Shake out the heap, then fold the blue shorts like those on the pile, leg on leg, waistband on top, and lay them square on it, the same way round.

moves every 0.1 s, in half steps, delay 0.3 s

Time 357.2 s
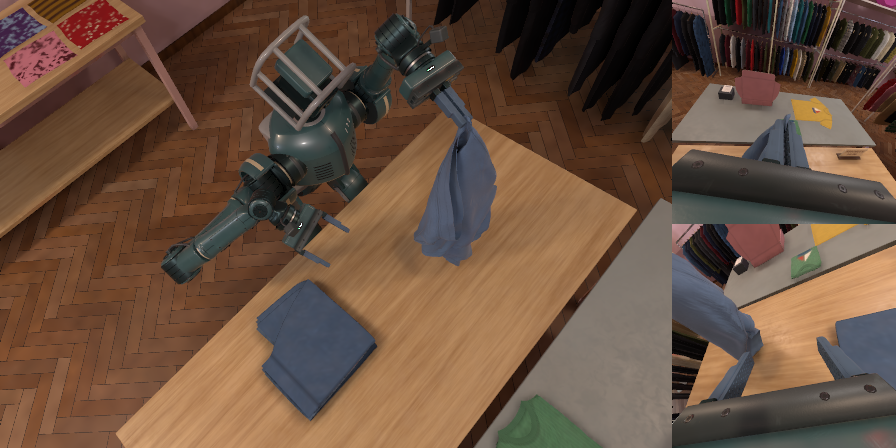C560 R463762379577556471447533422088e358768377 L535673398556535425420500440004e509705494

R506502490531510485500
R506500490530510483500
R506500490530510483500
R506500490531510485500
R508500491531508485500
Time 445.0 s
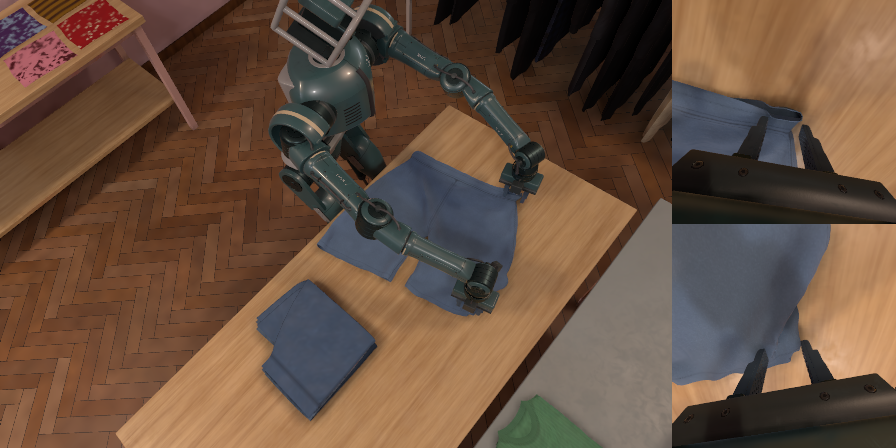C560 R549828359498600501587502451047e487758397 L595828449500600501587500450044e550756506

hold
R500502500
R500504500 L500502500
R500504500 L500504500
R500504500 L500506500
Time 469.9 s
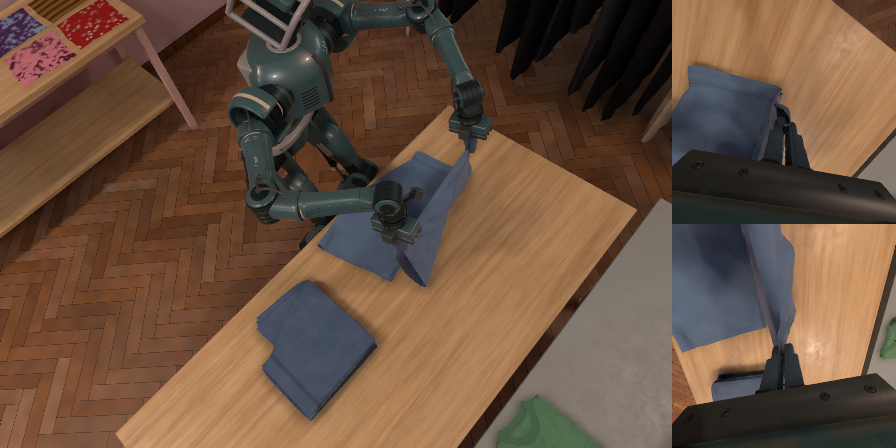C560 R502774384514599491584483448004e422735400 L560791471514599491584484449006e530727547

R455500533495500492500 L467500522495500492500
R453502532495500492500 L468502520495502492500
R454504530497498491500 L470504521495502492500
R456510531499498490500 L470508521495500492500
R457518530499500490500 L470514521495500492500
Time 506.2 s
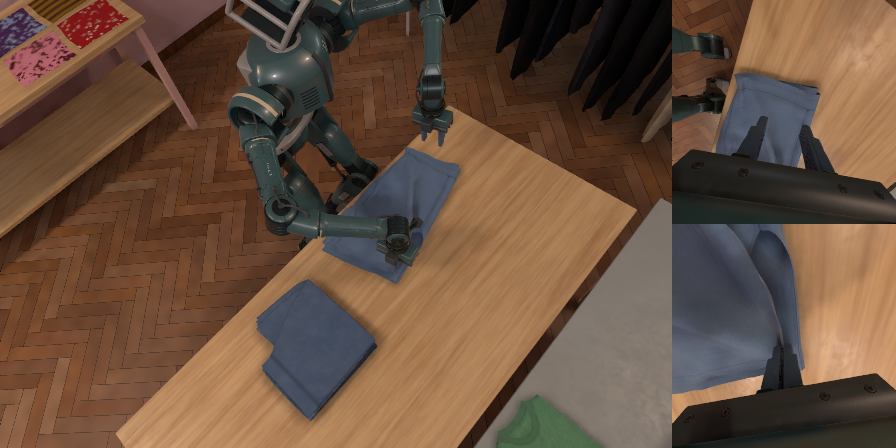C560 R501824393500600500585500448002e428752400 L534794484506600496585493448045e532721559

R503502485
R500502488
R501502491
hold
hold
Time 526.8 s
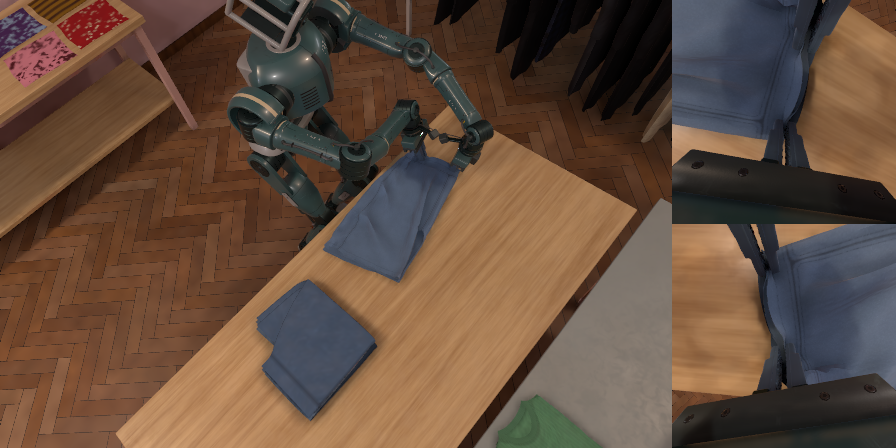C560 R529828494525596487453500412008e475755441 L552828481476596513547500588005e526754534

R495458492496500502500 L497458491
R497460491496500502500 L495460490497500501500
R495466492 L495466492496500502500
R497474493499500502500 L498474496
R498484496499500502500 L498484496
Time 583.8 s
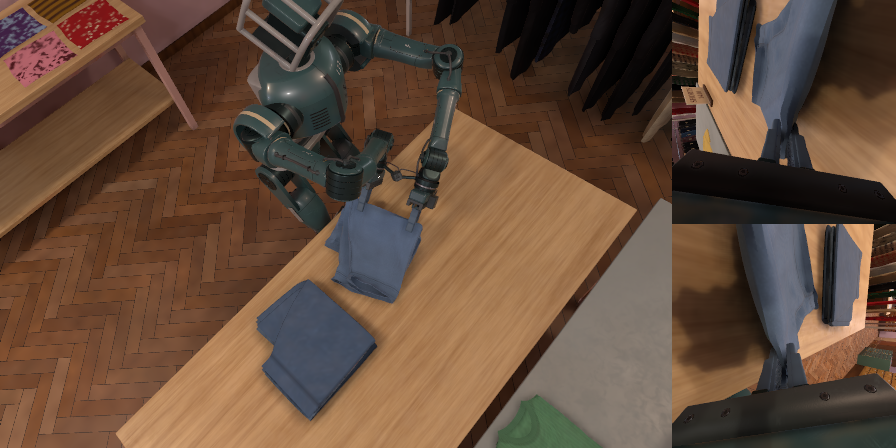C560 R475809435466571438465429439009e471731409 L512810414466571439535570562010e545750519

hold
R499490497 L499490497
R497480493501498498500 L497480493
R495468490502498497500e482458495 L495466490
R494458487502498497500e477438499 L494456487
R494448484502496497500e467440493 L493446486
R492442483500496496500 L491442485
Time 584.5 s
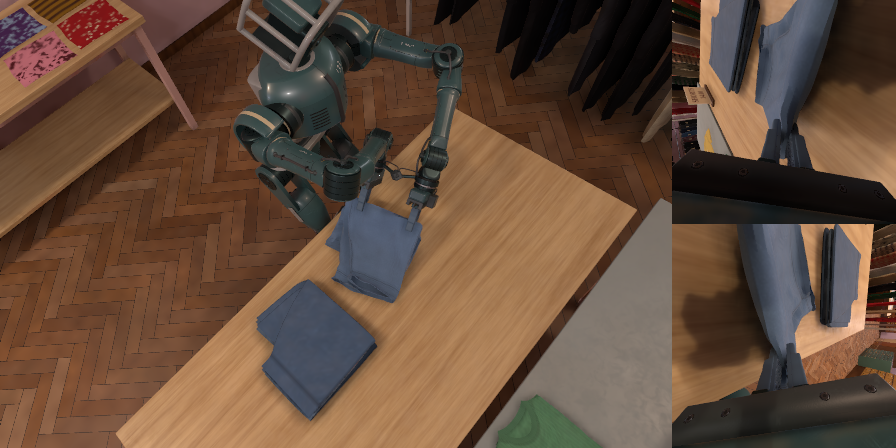C560 R475807434467572438465430438009e469730408 L511807413466571439535570562010e545749519

R493438481500498496500 L492438483
R495438482500498496500e453444491 L494436484
R495438485500496496500e451434502 L494438484
R494438487500496496500e449446498 L494438487
R494438487502496494500e447460490 L496436488
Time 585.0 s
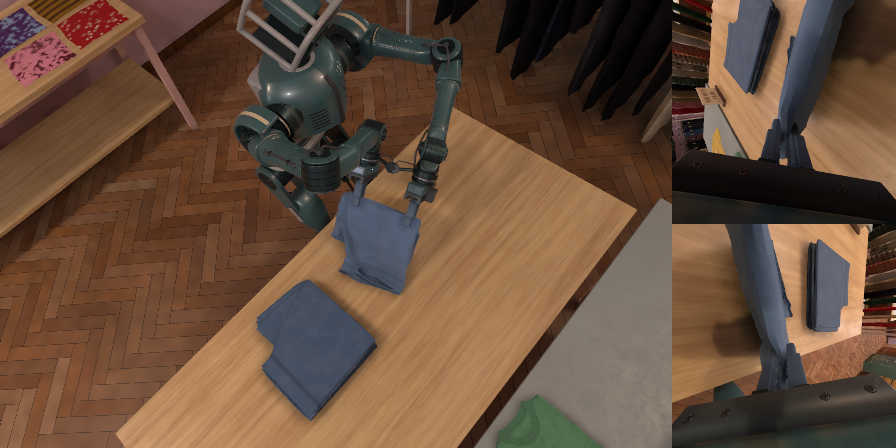C560 R473791429472574439464433435009e459715405 L509791409466571439535570562010e544741516

R497438486502496494500e443456497 L496438488
R498438489502496494500e441450507 L496438488
R497438491502498494500e441460503 L498438489
R498436489502498494500e441468503 L498436489
R498436489502496494500e439464510 L498436489
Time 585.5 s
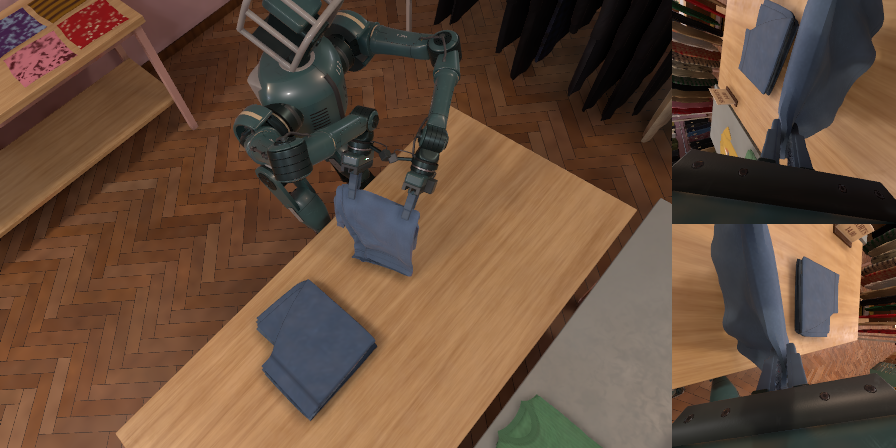C560 R472774425479577439463436432009e445700404 L508774405466571439535570562010e541733513

R498436492502496494500e443468511 L497436491
R498438492500496493500e450482504 L498436492
R500444493500498493500e459492497 L498444492
R499450494500498496500e468494498 L500452493
R499462497499498497500e477494499 L500464496
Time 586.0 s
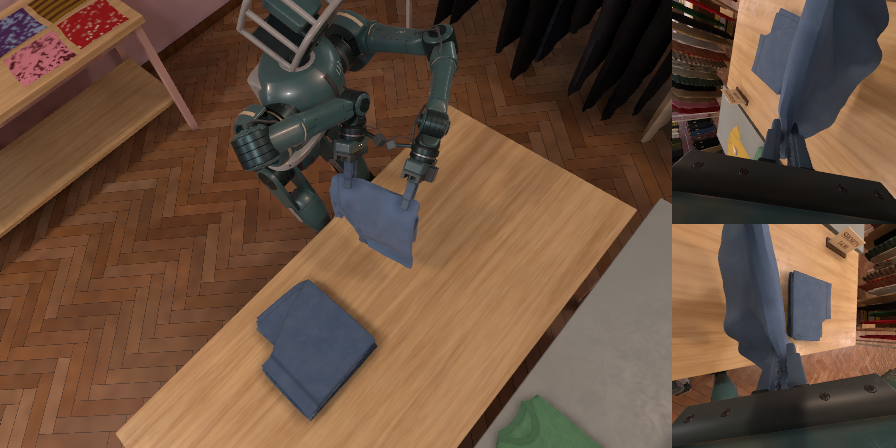C560 R471756423486579441461440429009e428690406 L507756403466571439535570562010e537726511

R501474498499498497500e484496499 L501476498
R501486498e491498499 L500486500
Re496498500
hold
hold
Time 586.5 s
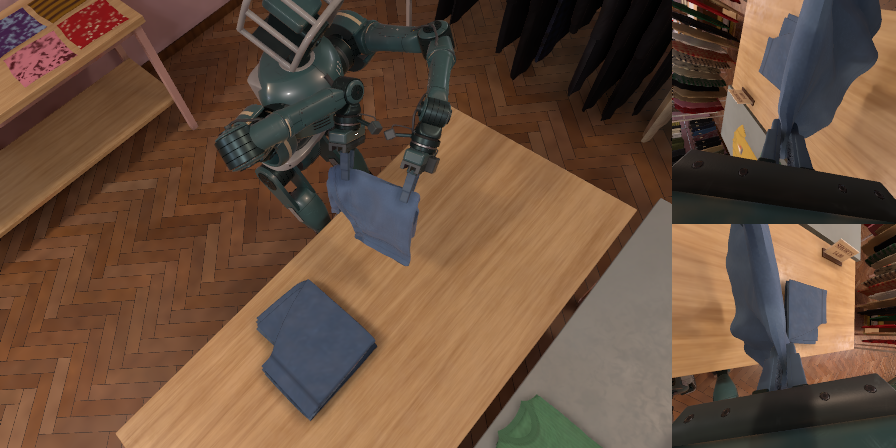C560 R471746421491580441461442428009e420689406 L507746401465571439534570562010e534721509

hold
hold
hold
hold
hold
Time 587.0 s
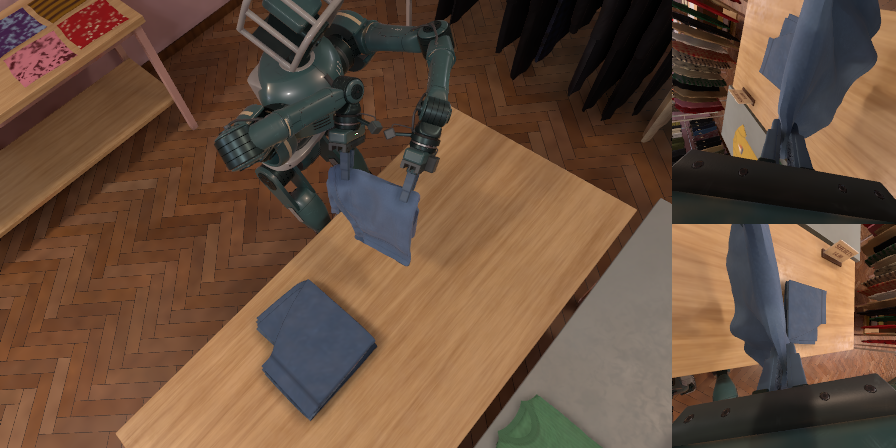C560 R471746421491580441461442428009e419689406 L507745401465571439534571562010e534720509

hold
hold
hold
hold
hold
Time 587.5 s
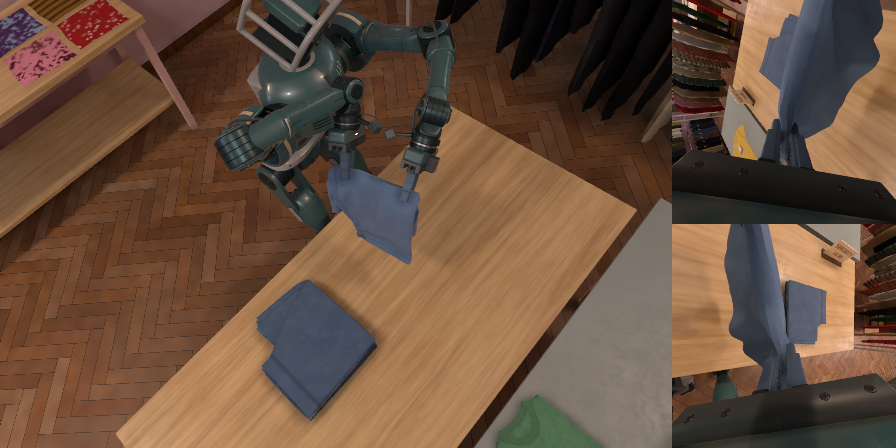C560 R471746421491580441461442428009e419689406 L507745401465571439534571562010e534720509

hold
hold
hold
hold
hold
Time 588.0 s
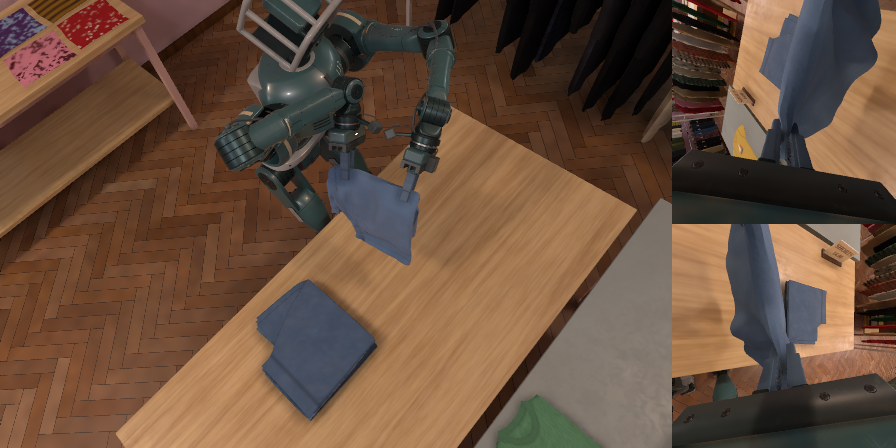C560 R471746421491580441461442428009e420689406 L507745401465571439534571562010e534720509

hold
hold
hold
hold
B500498499
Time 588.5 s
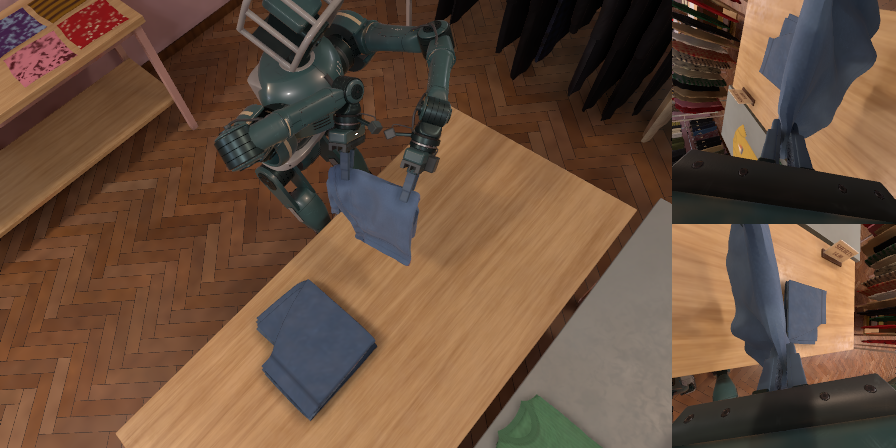C560 R471746421491580441461442428009e420689406 L507745401465571439534571562010e534720509

B500495497
R498500499501500498500 B500491495
B500487493
R500500500500500500500 B500483491
B500480490
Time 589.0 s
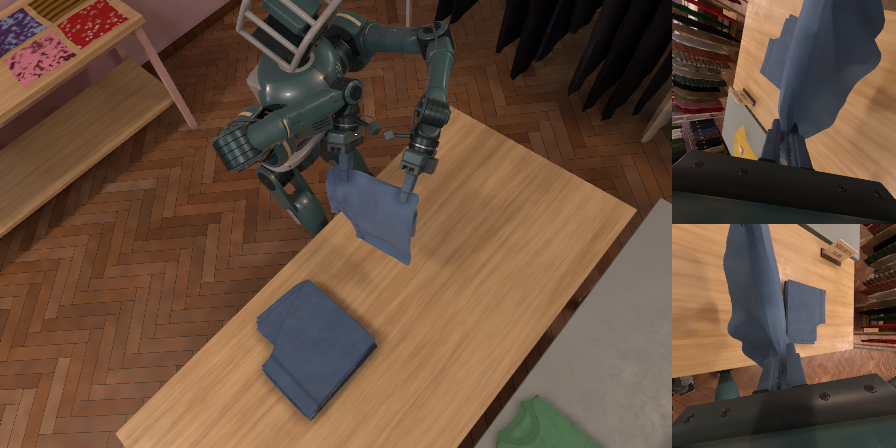C560 R470746420490580441460442429009e419689405 L505745400465571439535571562010e533720508

B500476488
B500473486
B500471484
B500469483
R499498502 B500467483
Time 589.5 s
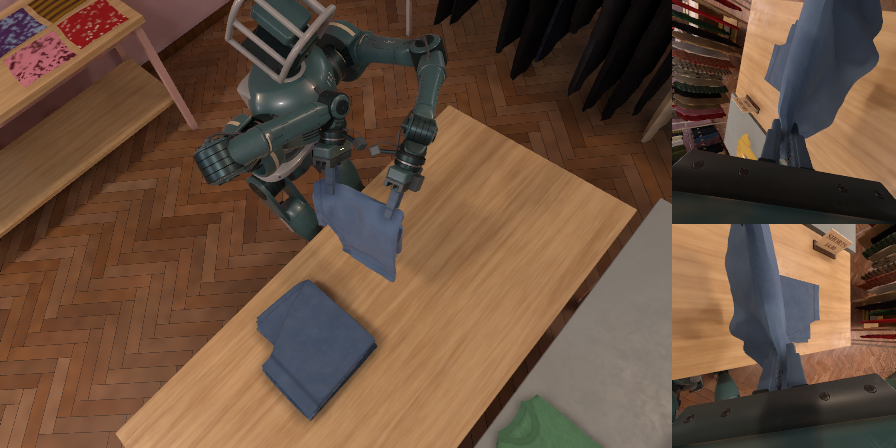C560 R460746410488580441457443430009e409689398 L495745388463571440537571560010e528720496

B500465482
B500464481
B500463480
B500463480
B500463480
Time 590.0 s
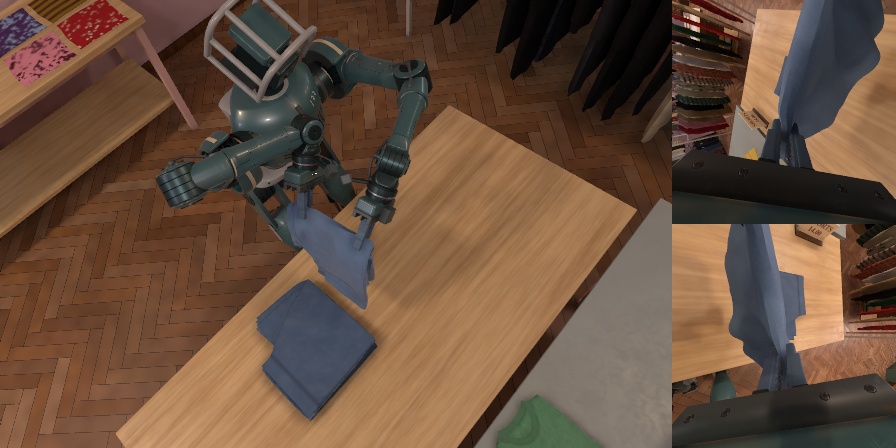C560 R442746393484580442453443433009e391689385 L476745369459571443541571558010e516720475

B500463480
B500464481
B500465482
B499466482
B499468483
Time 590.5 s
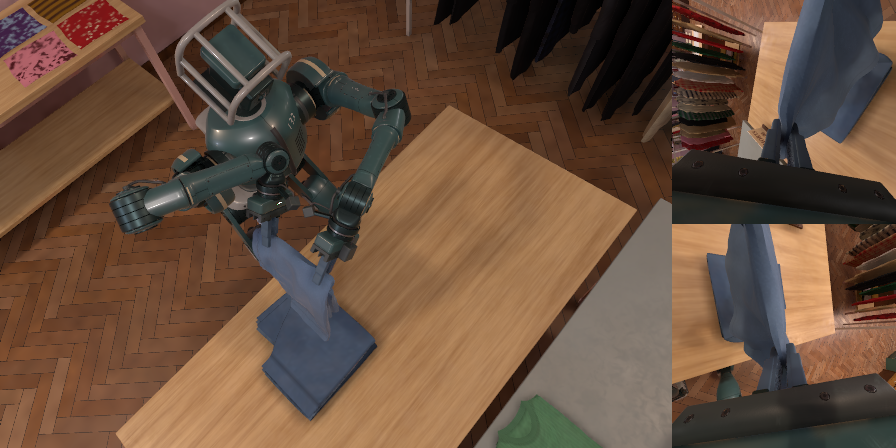C560 R421746375480580444448443437009e370689371 L452745349454571446546570554010e501720452

B500471485
B501474486
B500477487
B500480489
B500483491
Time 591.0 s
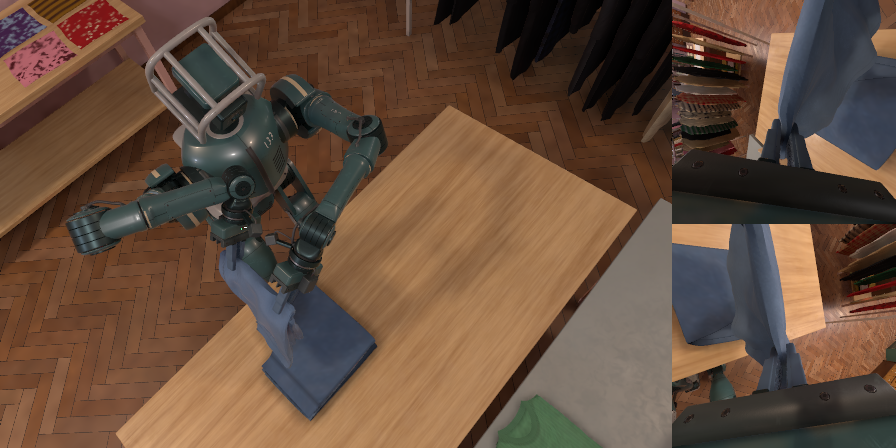C560 R402746362476580445444443440009e350689361 L431745334451571449549570551010e486720432

B500486493
B500490495
B500495497
hold
hold
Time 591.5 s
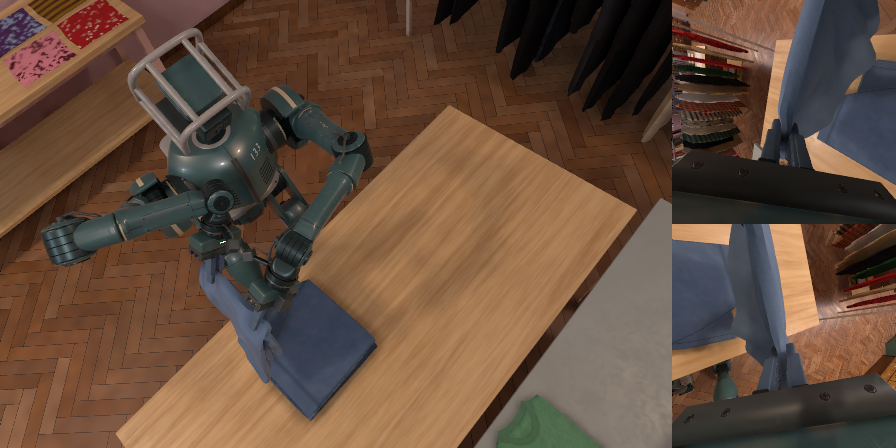C560 R391746355474580446442443442009e338689356 L419746326449571451551570550010e477720421

hold
hold
hold
hold
hold
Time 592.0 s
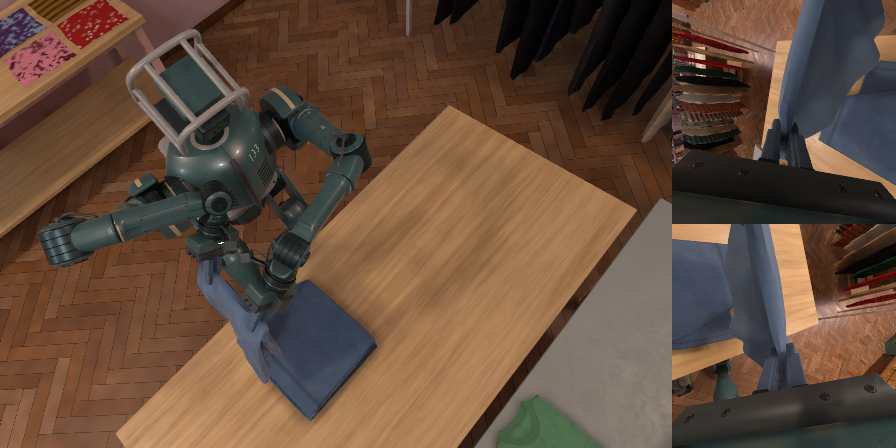C560 R390746355474580446441443443009e336689355 L419745325449571451551571549010e476720420

hold
hold
hold
hold
hold
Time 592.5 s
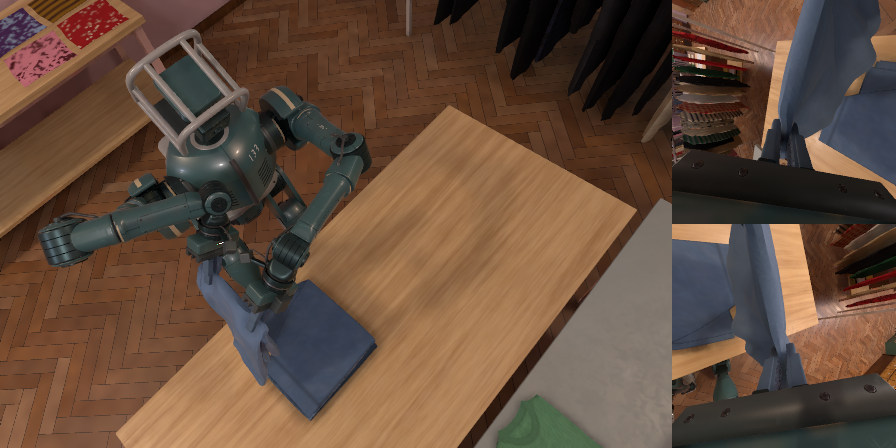C560 R390746355474580446441443443009e336689355 L419745325449571451551571549010e476720420

hold
hold
hold
hold
hold
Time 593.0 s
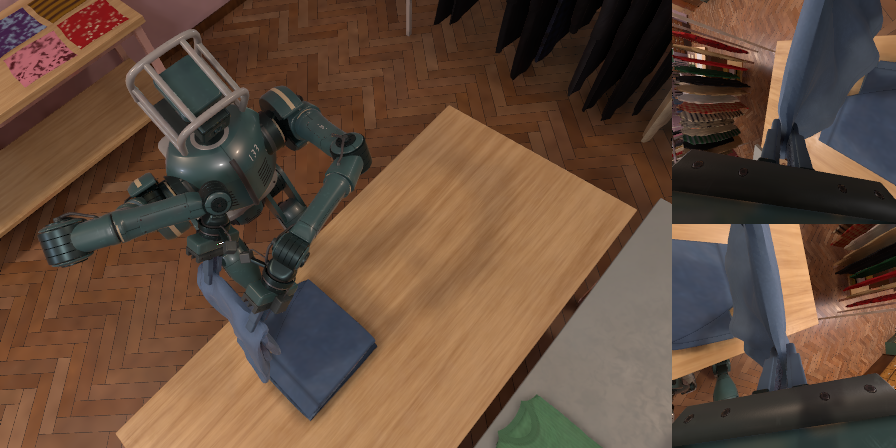C560 R390746355474580446441443443009e336689355 L419745325449571451551571549010e476720420

hold
hold
hold
hold
R502500494 L502500494497498501500
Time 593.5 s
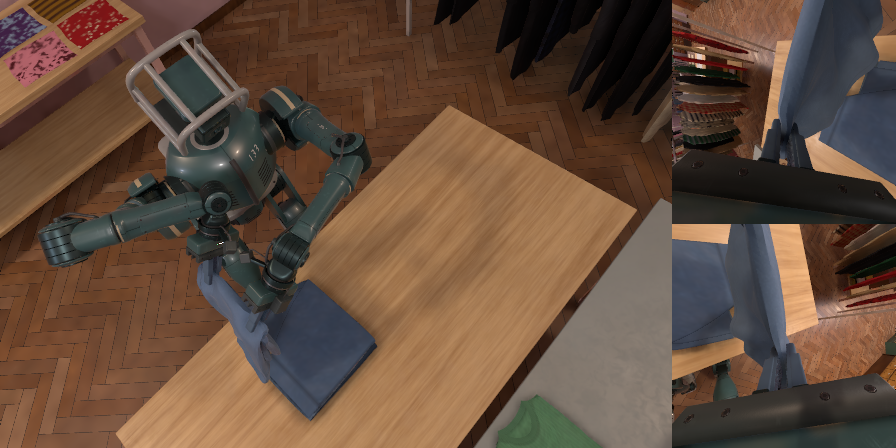C560 R390746355474580446441443443009e336689355 L419745325449571451551571549010e476720420

R503500485 L503500485
R502500475497500501500 L502500475496496500500
R503500469 L502500468492494497500
R504502464496498500500 L504502464491494499500
R506504461494498501500 L507504459490492501500
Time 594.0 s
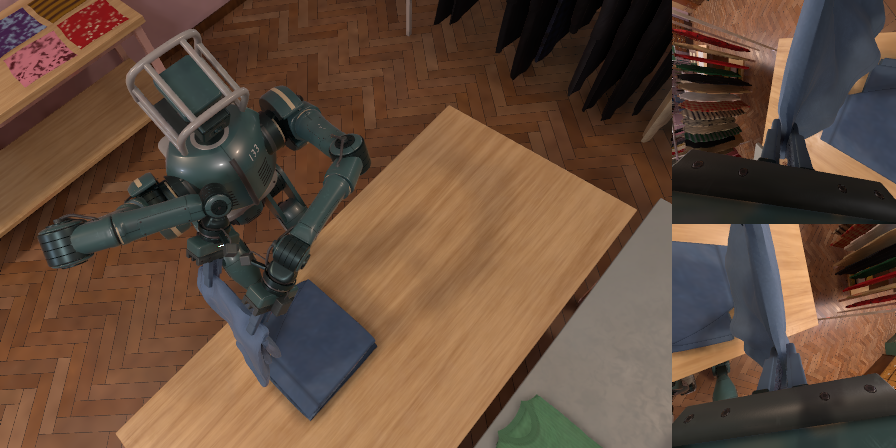C560 R390746352474580446441443443009e336690354 L419745323449570450550571549010e475721419

R509504460494498501500 L507506459489492498500
R508506462 L509506460489492498500
R508506465496500500500e502504494 L509508463489490498500
R510506466494500501500e507502497 L511508464489490498500
R512510467494498501500e507506493 L513510465490492501500
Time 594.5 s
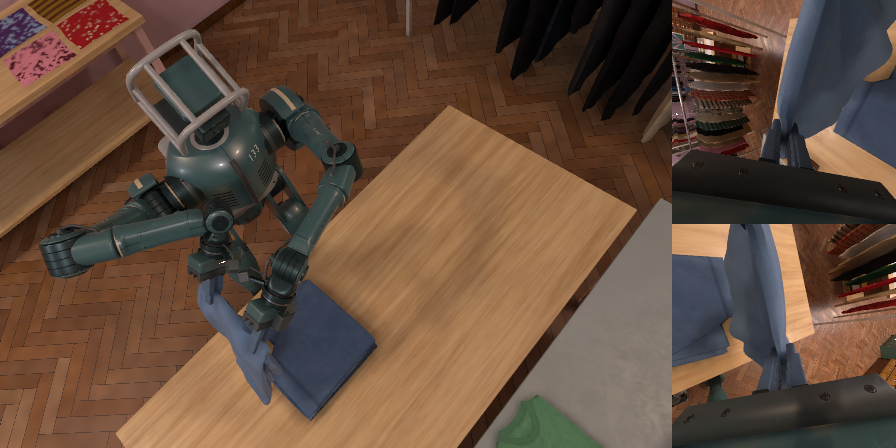C560 R392747342474578443443440444009e336693351 L420747313454566441548574546010e471723416

R514514466496496500500e506510490 L514514464492494502500
R516518465496496500500e506512490 L515520462493496500500
R516522465496498500500e509512489 L517522463493494500500
R516524468494498498500 L516526468492494502500
R514528471494496498500 L515528469492494502500
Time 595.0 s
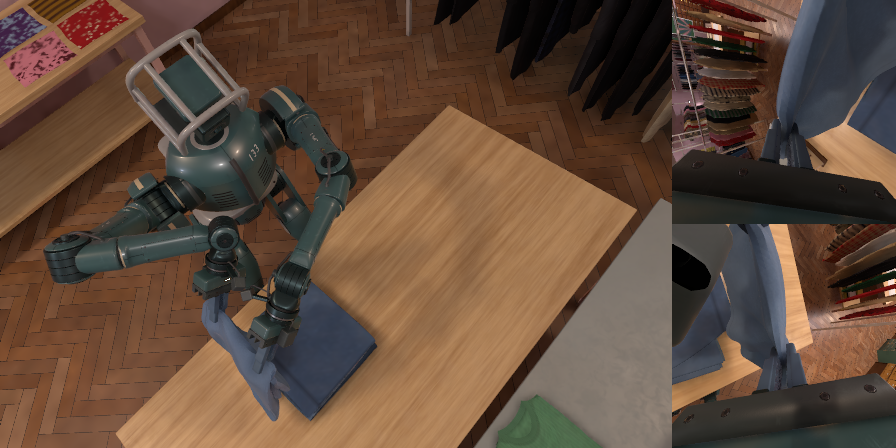C560 R395750332475576440444438445009e337695349 L424750303459561433545578544010e466726412

R511530479 L512530474493494500500
R508532484497498498500 L509530479493494500500
R508532491497498498500 L508532488
R504534498 L506536494497498501500
R505538503 L507538500498498499500
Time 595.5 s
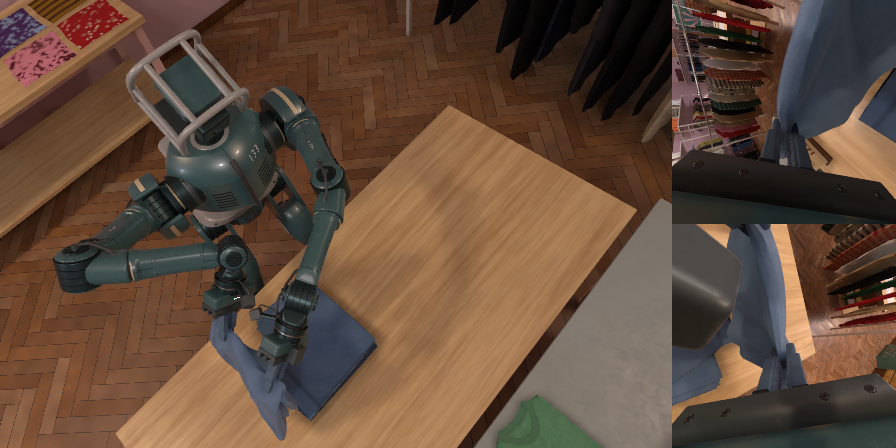C560 R399758324476574437445436446009e340699345 L427758294462557427542581541010e462734408

R506540506 L508540503
R507540507498500499500 L509540504
R511538509 L511538505501500498500
R513532513501500503500 L513532509
R515528517501502503500 L516526515503502499500
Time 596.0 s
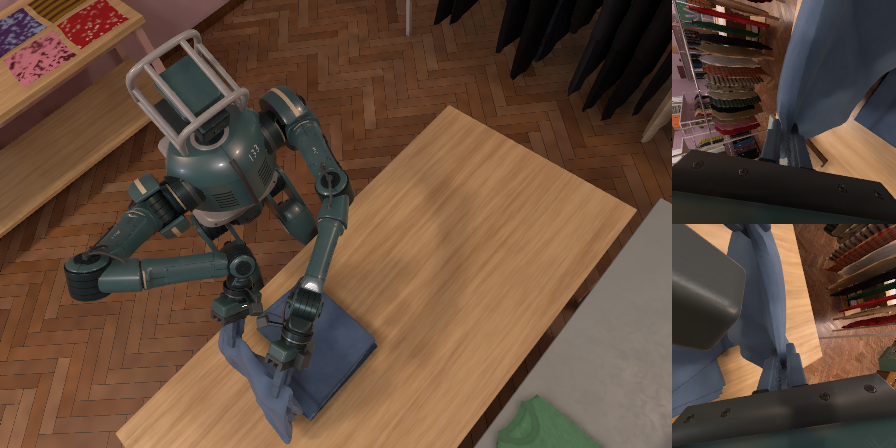C560 R401769323477573436445436447009e344703343 L429769294463556426542581540010e464739408

R519524522501504503500e543500504 L520526520504504500500
R524522525502504504500 L524524522504504500500
R525522528 L525522523503504499500
R523522527501502503500 L524522525504504498500
R523522524501504503500 L523522524504502500500
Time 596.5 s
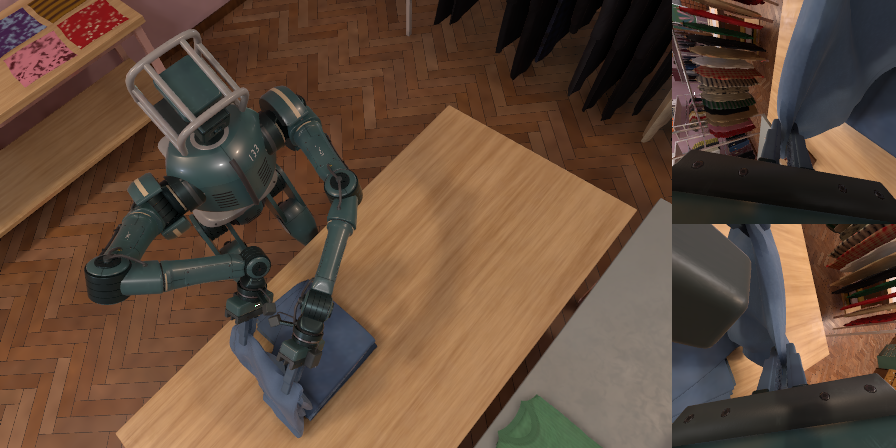C560 R405777327474573436445435448009e353705342 L434777298462558428543580542010e469743410

R523522524501504503500 L524524522504502500500
R524522522501502503500 L524524522503504499500
R524522525502502504500 L524520522503504499500
R524520525 L525520523504504500500
R524520522501502503500 L525520523
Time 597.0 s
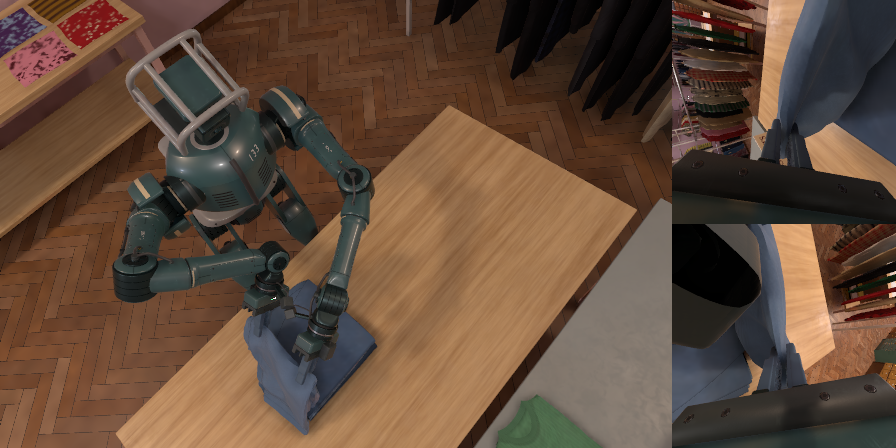C560 R412784334470573438446434448009e366708343 L441784304460561432545578543010e477746415

R522518521501504503500 L519518522502502501500
R519514519 L517516518503502499500
R513512513502502501500 L515512514503502499500
R509508508 L508508510502502501500
R506502506 L504504505
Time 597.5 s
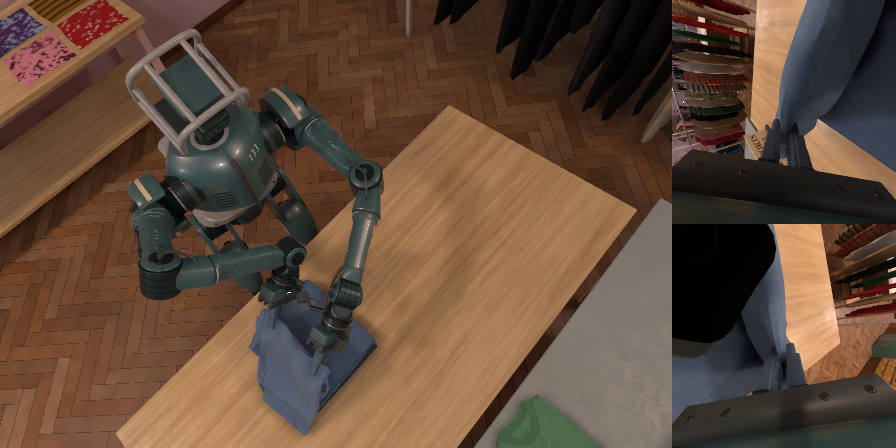C560 R418789340467573440446433449009e377712345 L447789310458563435546577544010e483749420

R501500503 L502500501
hold
hold
hold
hold
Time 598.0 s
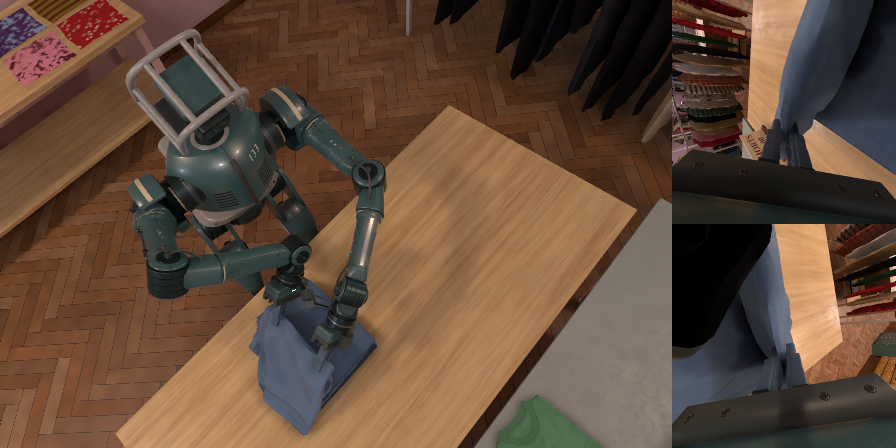C560 R420791342466573441446433448009e380714346 L449791312457563436546577545010e485750422

R504502505499500502500 L503502502500502500500
R506506509 L507506507503502499500
R511512512501502503500 L513512513503502499500
R515516517 L515516517502504501500
R518520521501502503500 L518520521503504502500
R518522524500504504500 L520522525504504500500
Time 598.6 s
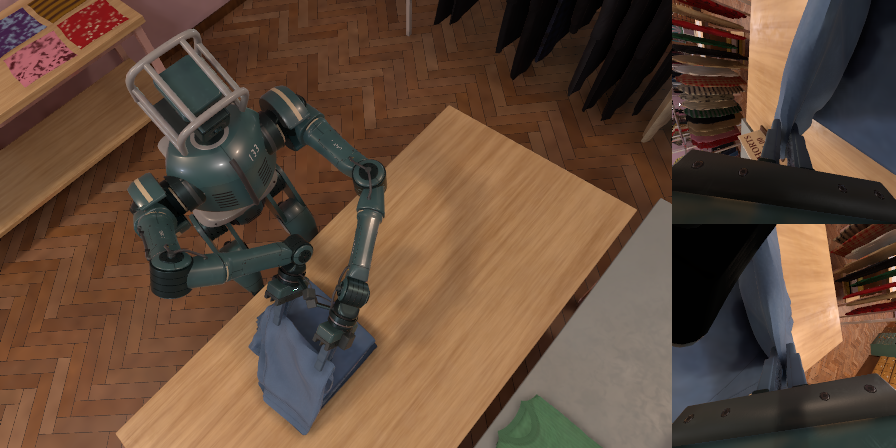C560 R421792343465573441447433449009e381714347 L450792313456564437547576545010e485750422

R520522525500504504500 L518522524504506500500
R520522525500502504500 L521522523504506500500
R521522523500502504500 L521524523504504500500
R521524523502504504500e533516523 L521524523504504500500
R520524525502504504500e529518521 L521524523504504500500
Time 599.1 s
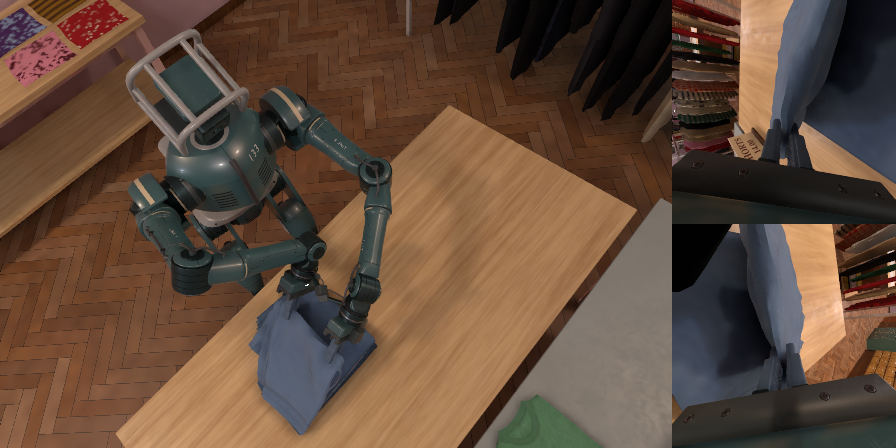C560 R426798349461572442448431450009e390720350 L455797319453566441548575546010e489754426

R520522525 L521524523506504502500
R521522523501502503500 L521522523504504500500
R523524524501504503500 L521522523506504499500
R522524526501504503500 L521524523506504499500
R518524524 L523524524504504500500
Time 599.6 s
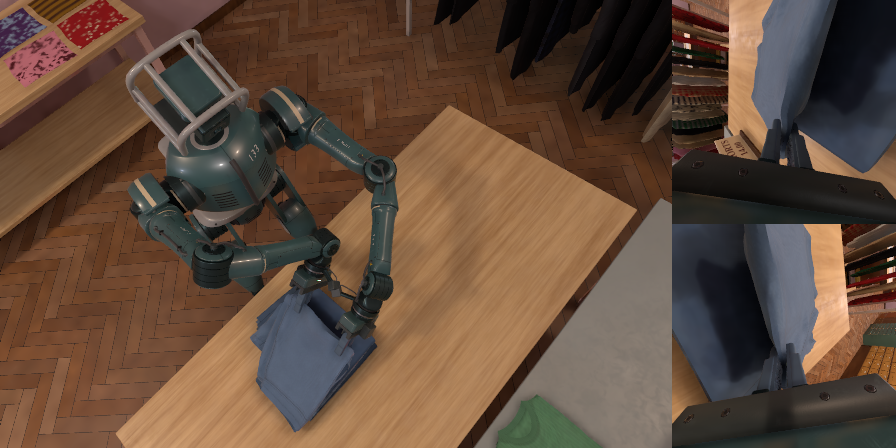C560 R432804355457571444449430450009e398726355 L461804326450568446549573547010e492757429

R518522521502502501500 L520522520504504500500
R517518518502504501500 L515518517504504500500
R510514514 L513514513
R506510509502500501500 L511510509503502499500
R504506505 L504504505
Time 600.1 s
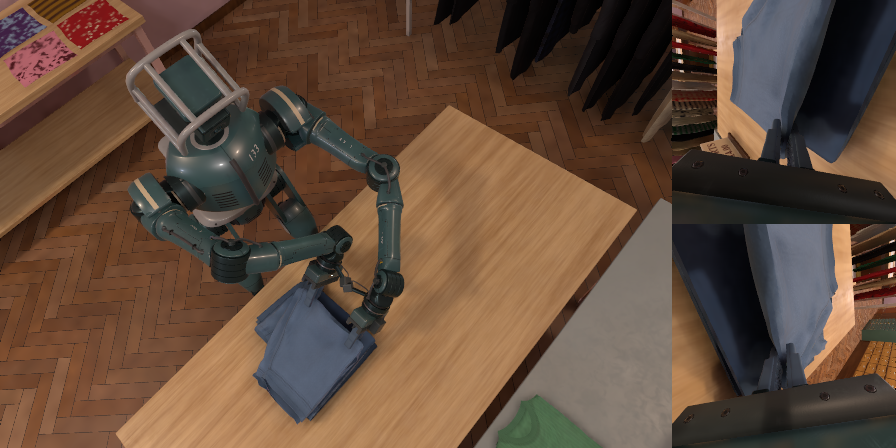C560 R437811361454570446449429451009e405733361 L466811332448570451551571548010e494760433

hold
hold
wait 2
R503500502 L503500502
R504500505 L504502505
R506502509501502498500 L506504509
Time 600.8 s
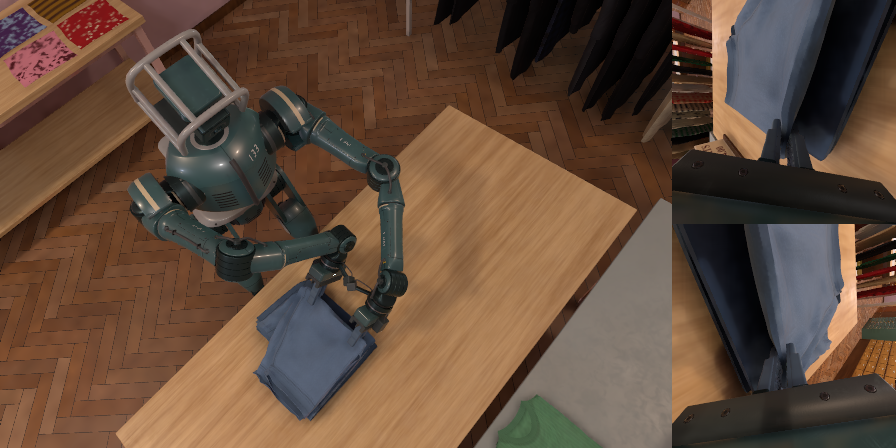C560 R439813363453571447450429451009e407736363 L468812333448571453551570549010e494761433

R508502510503502495500 L510504511503500499500
R510502514505500496500 L510504514
R512502515505500496500 L512504515
R512504515503502495500 L512506515503500499500
R512504515503502495500 L512504515
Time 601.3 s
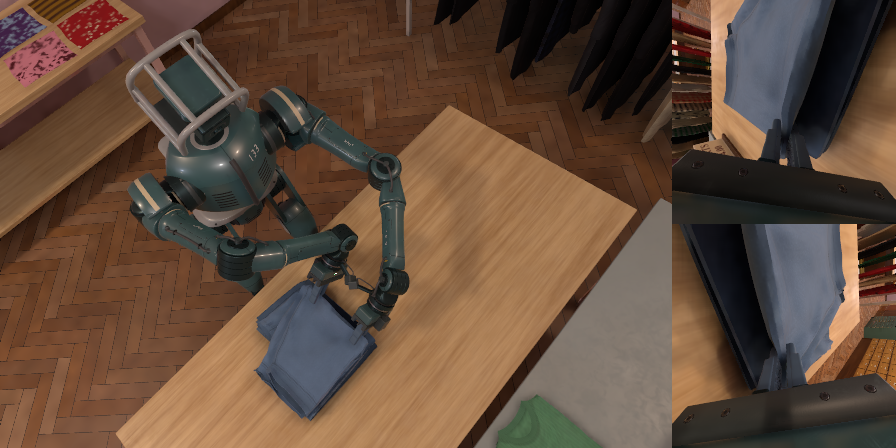C560 R440813364454572448448431450009e408736364 L469813335448571453551570549010e495762435

R511504512 L510504514501500498500
R511504512504500498500 L511504512
R508504510 L509504508501500498500
R506504506 L506502506
R502502504501500498500
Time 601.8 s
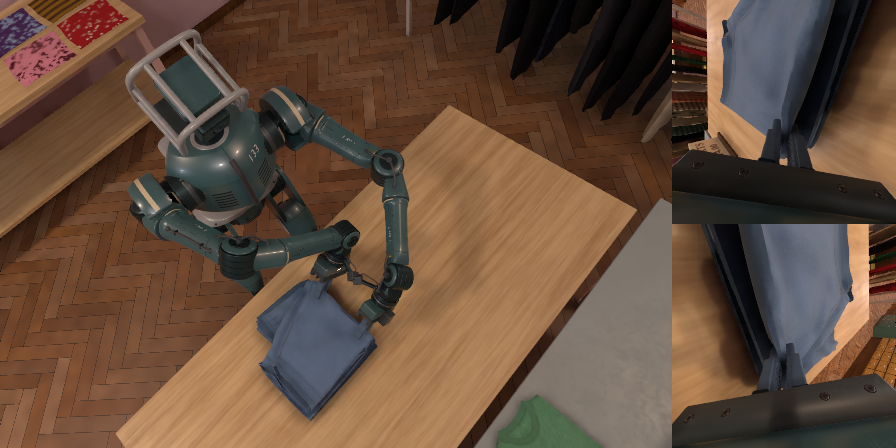C560 R443814368456575451445434448009e409737365 L472814339448572454552569550010e497762438

hold
R502500501
hold
hold
R500502500500500500511 L502500501501500498510
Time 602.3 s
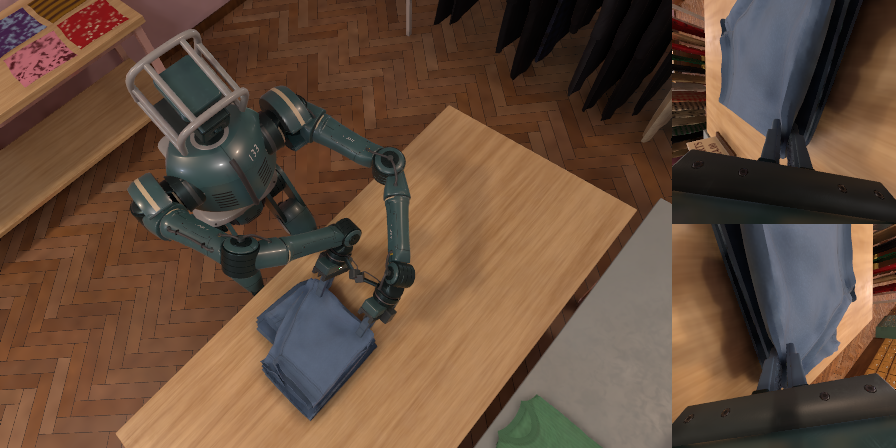C560 R444814369457576451445435447009e409738366 L473814340449572454552569551010e498762439

hold
hold
hold
R500500500500500500509 L498500499500502500509
hold
R500500500500500500509 L500500500500500500509
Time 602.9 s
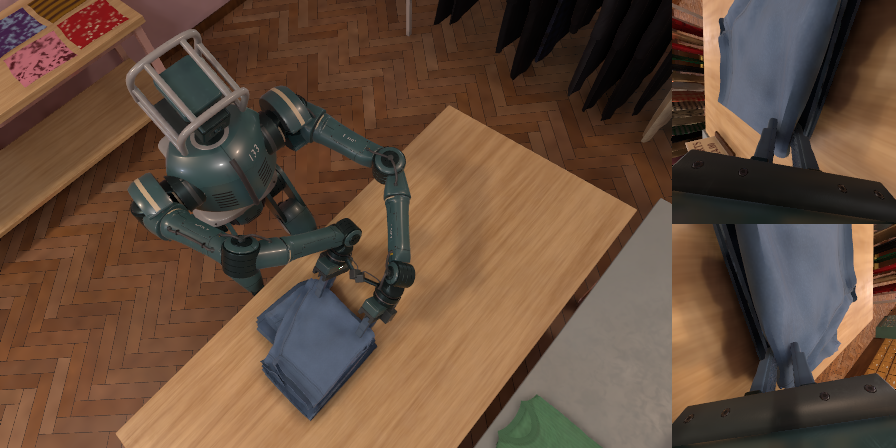C560 R445815370457576451445435447020e409738366 L473815340449573454552568551020e498761439

hold
hold
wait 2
R503500502501500498500 L502500504
R507500507 L507500507
R511498512502500497500 L511500512503500499500
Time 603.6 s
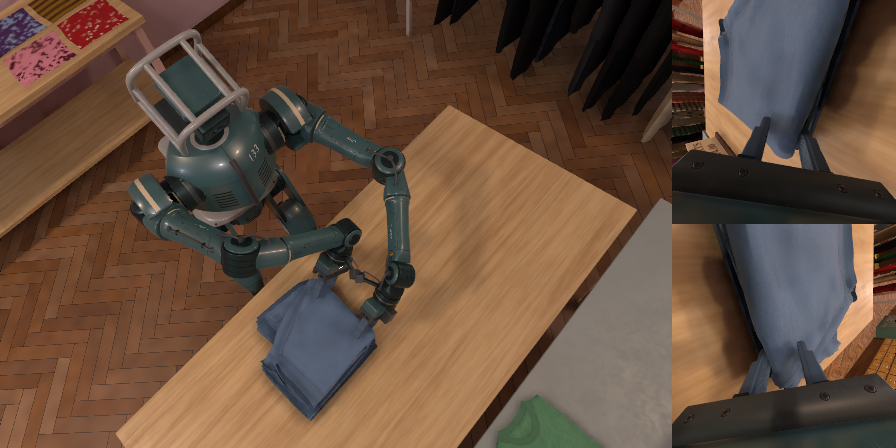C560 R445815370457576451445435447037e409738366 L473815340449573455553568551038e498761439

R514498516504500498500 L512498515
R515498517504500498500 L514496516501502498500
R516498520505500496500 L517496518502502497500
R516494520504498493500 L519494519504500498500
R519490519504498493500 L518492521504500498500
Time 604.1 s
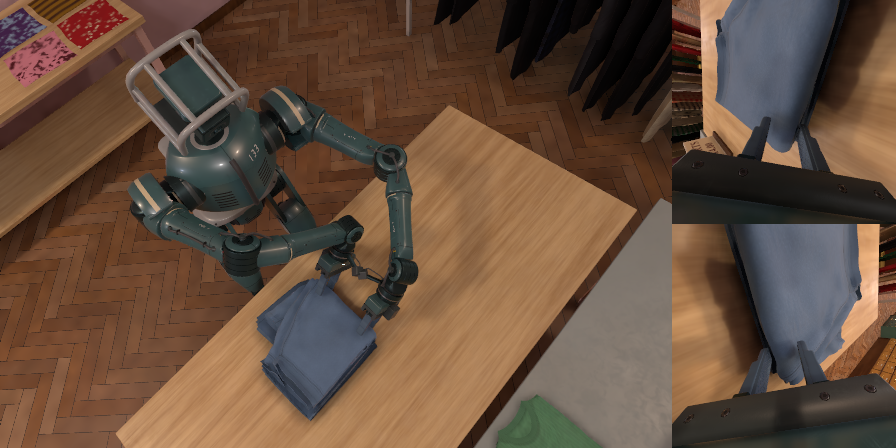C560 R447814372459578453444438446037e410738367 L476814343449574456553567551038e499761441

R517488518504498493500 L518488521
R514486519504500493500 L515484517502500497500
R507482514504500493500 L509482513502500497500
R503480509504498493500 L501482510504500498500
R500480507503498495500 L499482509504500498500
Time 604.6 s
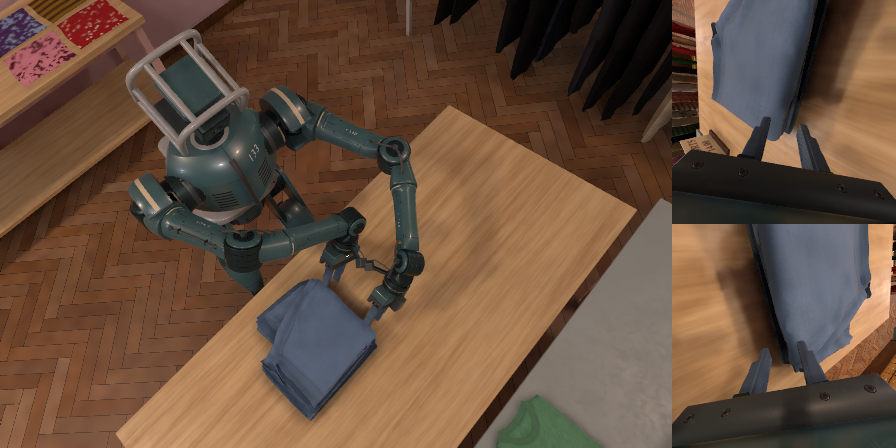C560 R452812378464582456441443443037e411737369 L481812348451576458555565553038e502759445

R498480506503500495500 L498478506502500497500
R497476505503500495500 L498476506502500497500
R498474503503500495500 L497476505502500497500
R498476503503500495500 L498474503502500497500
R498474506503498495500 L500474504502500497500
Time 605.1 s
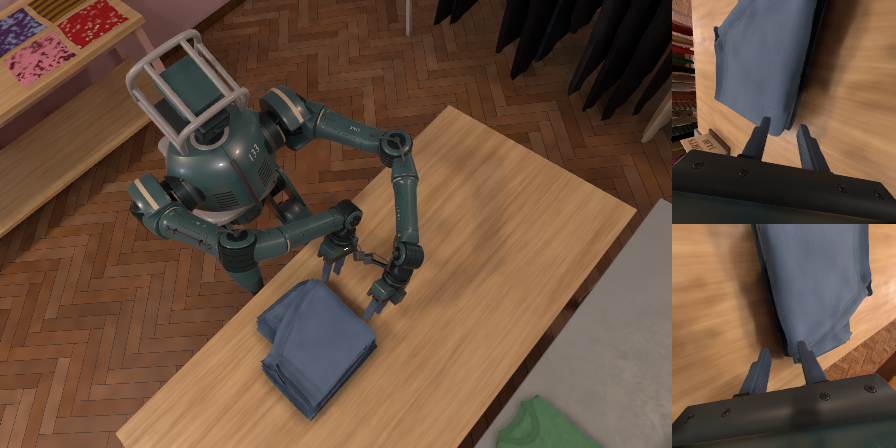C560 R453806380469586459438449440037e410733367 L481806351453579459557562555038e503754448

R498474506502498497500 L498474503
R498476503502500497500 L498476503501500498500
R499482502 L500480504501500498500
R499488502501500498500 L499488502501500498500
L500496500
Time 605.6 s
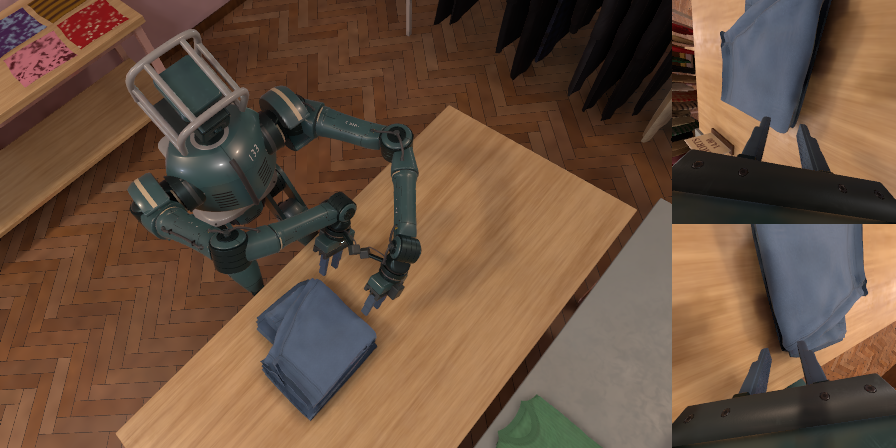C560 R452799382474588461437454438037e407728365 L481799352456581461558559556038e504750448

L500498500
hold
hold
R496492500501500498540 L503494507501500498539
R490482501e494492494 L506484516502498497500e504478512
R482470503502500497500e481472488 L508474529504498493500
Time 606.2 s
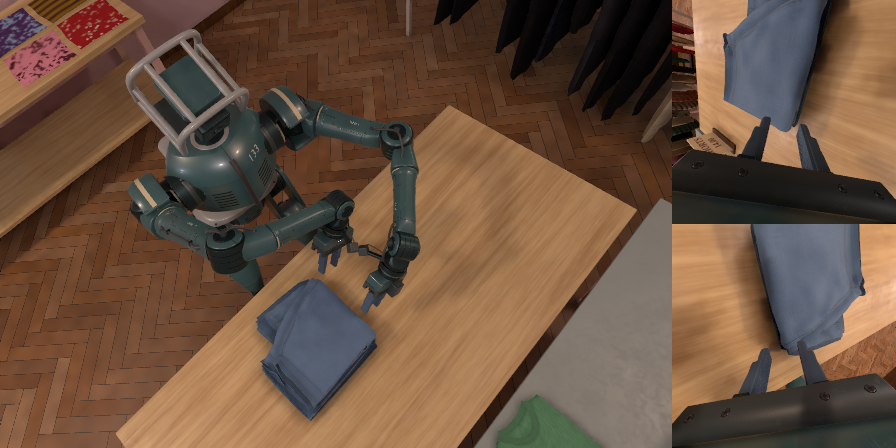C560 R452797382475589462436455438037e406726364 L481797352456581461559558556038e504748449

R475464503506500494500 L509468537507500493500
R468458501506500494500 L511462545507500493500
R465454499506500494500 L511462553508500491500
R464454496506500494500 L514462556509500489500
R462460492506500494533 L511466557508498491533
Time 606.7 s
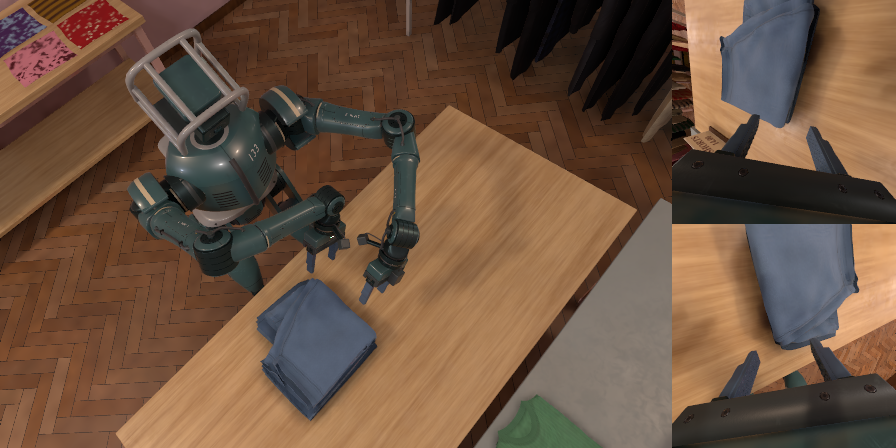C560 R447790382478591464434459436075e401721361 L483790359461585464561553559071e506742453

R460464491506500494500 L510472559508498491500
R462466490506500494500 L509476560508500491500
R461470487506502494500 L506476561508502491500
R459470486505502496500 L505478563509500494500
R456472484505500496500 L504480564509500494500
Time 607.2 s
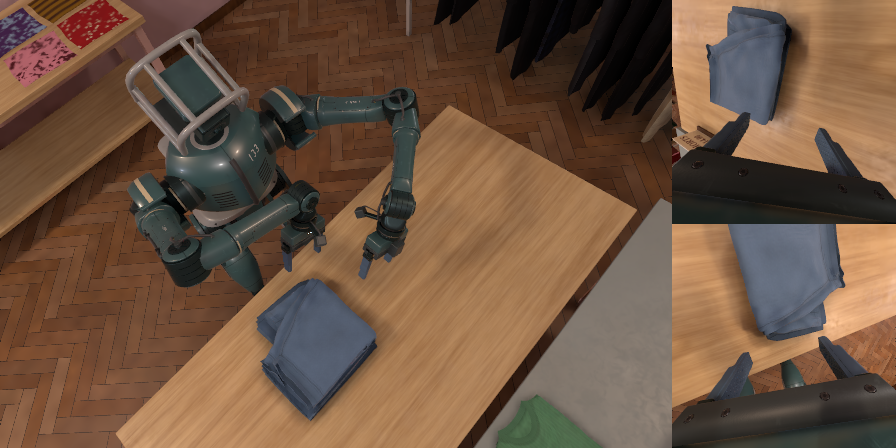C560 R437778381484594469432467434097e389714353 L486781375470590470565543563095e508734466

R456474484505500496500 L503480566507500493500
R454474482505500496500e439488477 L501482565508500491500
R454476480506500494500e435490479 L502484568510500492500
R453480477506500494500 L500486571509502494500
R453482477505500496500 L498490570509502494500
